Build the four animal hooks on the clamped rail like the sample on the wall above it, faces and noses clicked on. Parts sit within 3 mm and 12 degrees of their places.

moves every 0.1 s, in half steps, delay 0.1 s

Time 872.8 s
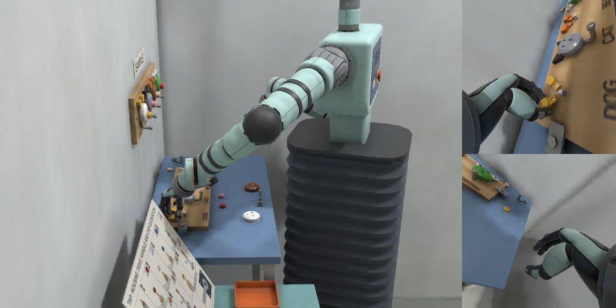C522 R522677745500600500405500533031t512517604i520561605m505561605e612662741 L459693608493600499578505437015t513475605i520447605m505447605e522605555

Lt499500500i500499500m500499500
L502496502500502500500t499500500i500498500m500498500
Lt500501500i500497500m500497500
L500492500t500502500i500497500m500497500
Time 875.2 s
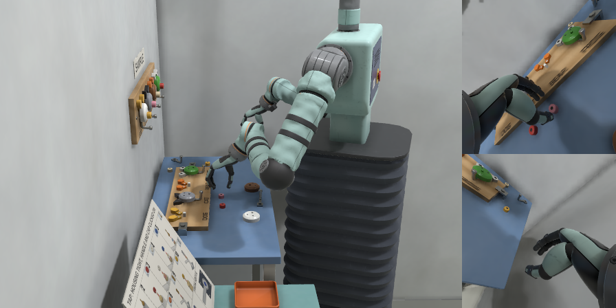C522 R522677745500600500405500533031t512517604i520561605m505561605e612662741 L494690654499600500600501502034t512484605i520438606m505438605e533647581

L502530500t500487500i500512500m500512500
L502522500t500493499i500506499m500506499
L502512500i500503499m500504499
L502504500t501494498i500503499m500503499
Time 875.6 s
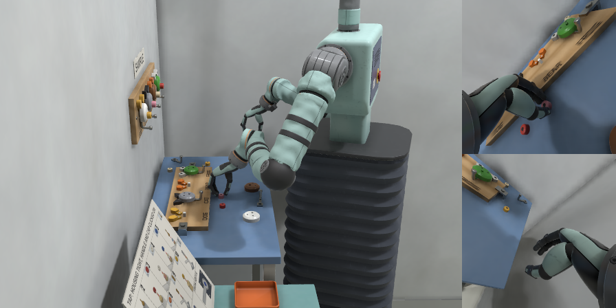C522 R522677745500600500405500533031t512517604i520561605m505561605e612662741 L494696654499600500600501501013t512473605i520448605m505447605e534648581

Lt501491498i500504500m500504499
Lt501490497i499505499
Lt501490497m500505498
Lt501489497i499505498
Lt499499500i499506498m500506498
hold
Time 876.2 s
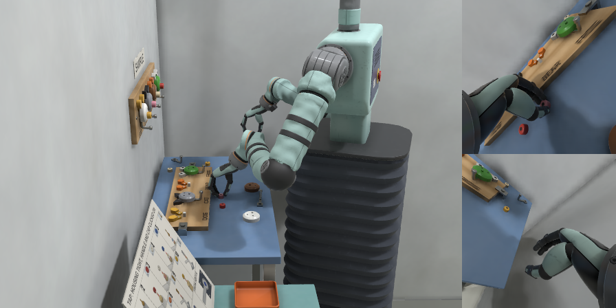C522 R522677745500600500405500533031t512517604i520561605m505561605e612662741 L494697654499600500600501501011t513472604i520449605m505448605e534648581

Lt499497500
Lt500494500i499504499m500504499
Li499503499m500503499
Lt501490498
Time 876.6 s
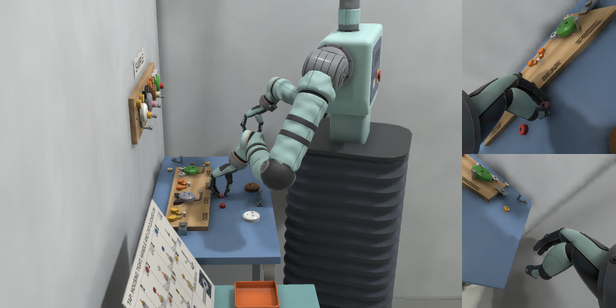C522 R522677745500600500405500533031t512517604i520561605m505561605e612662741 L494697654499600500600501501012t512475605i520451605m505450604e534648581

hold
hold
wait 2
L500480498e493494497
L495454497500502498500e488490492
